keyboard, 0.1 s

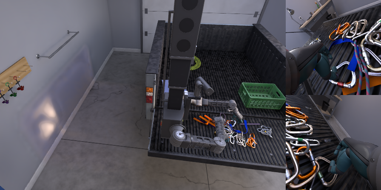R 765 1470 1060, 0 100 0, 45 0 -89, 13, tips 17 27 106, 17 67 107, 6 43 74, -10 40 66. L 990 1476 1300, 0 100 1, -75 -1 67, 17, tips 17 -24 106, 17 -70 107, 6 -43 74, -10 -40 66. Base. Camera 1517, -1 64 77, 100 1 0

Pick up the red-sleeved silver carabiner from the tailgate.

R> f7 s2 x1 L> d2 f8 w1 x1
